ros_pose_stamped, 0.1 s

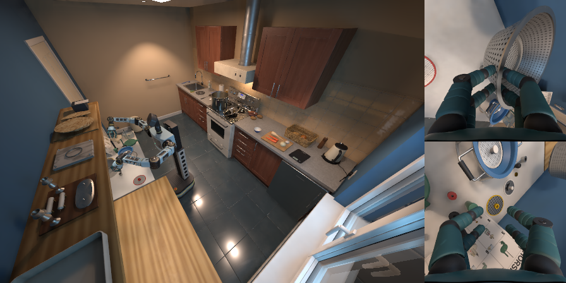R 426 -543 249, 41 45 -79, 55 57 61, 38, tips 19 -27 131, 19 27 131, -19 27 131, -19 -27 131. L 591 -4 230, 40 -48 -78, 49 -61 63, 0, tips 18 7 131, 19 -6 130, -19 -6 130, -19 7 131. Base. Camera 566 1280 1330, -56 -51 -66, -67 74 0
right_pose: {position: {x: 0.4262, y: -0.5431, z: 0.2487}, orientation: {x: 0.354, y: 0.878, z: 0.302, w: 0.112}}
right_gripper: {position: 0.0379}
right_thumb: {thumb_x: 0.0186, thumb_y: -0.0269, thumb_z: 0.1311}
right_index: {index_x: 0.0186, index_y: 0.0272, index_z: 0.1310}
right_middle: {middle_x: -0.0186, middle_y: 0.0268, middle_z: 0.1309}
right_ring: {ring_x: -0.0186, ring_y: -0.0272, ring_z: 0.1309}
left_pose: {position: {x: 0.5911, y: -0.0043, z: 0.2300}, orientation: {x: 0.890, y: 0.314, z: 0.114, w: 0.311}}
left_gripper: {position: 0.0000}
left_thumb: {thumb_x: 0.0179, thumb_y: 0.0071, thumb_z: 0.1307}
left_index: {index_x: 0.0186, index_y: -0.0055, index_z: 0.1298}
left_middle: {middle_x: -0.0186, middle_y: -0.0057, middle_z: 0.1298}
left_ring: {ring_x: -0.0186, ring_y: 0.0068, ring_z: 0.1308}
base: {forward: 0.0000, left: 0.0000, turn_left: 0.000}

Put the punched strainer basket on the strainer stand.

right_pose: {position: {x: 0.4262, y: -0.5440, z: 0.2485}, orientation: {x: 0.351, y: 0.880, z: 0.300, w: 0.114}}
right_gripper: {position: 0.0377}
right_thumb: {thumb_x: 0.0186, thumb_y: -0.0266, thumb_z: 0.1311}
right_index: {index_x: 0.0186, index_y: 0.0265, index_z: 0.1309}
right_middle: {middle_x: -0.0186, middle_y: 0.0261, middle_z: 0.1307}
right_ring: {ring_x: -0.0186, ring_y: -0.0264, ring_z: 0.1307}
left_pose: {position: {x: 0.5409, y: -0.0585, z: 0.2314}, orientation: {x: 0.903, y: 0.268, z: 0.095, w: 0.322}}
left_thumb: {thumb_x: 0.0185, thumb_y: -0.0218, thumb_z: 0.1107}
left_index: {index_x: 0.0186, index_y: 0.0305, index_z: 0.0998}
left_middle: {middle_x: -0.0186, middle_y: 0.0313, middle_z: 0.0998}
left_ring: {ring_x: -0.0186, ring_y: -0.0322, ring_z: 0.0968}
base: {forward: 0.0001, left: 0.0001, turn_left: 0.000}
